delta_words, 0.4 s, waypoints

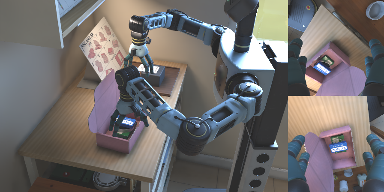R -13 792 1343, 0 100 0, 83 0 -56, 107, tips 18 -62 131, 19 61 131, -19 61 131, -19 -61 131. L -45 825 975, 1 100 1, -90 1 -43, 112, tips 19 66 131, 19 -66 131, -19 -66 131, -19 66 131. Base. Camera 1062, 1 58 82, 100 -1 0

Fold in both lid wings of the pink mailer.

R left 2 near 4 tipaway 0t500500500i500500500m500500500r500500500 L left 2 down 2 near 4 tipaway 0t500500500i500500500m500500500r500499500 B522555398
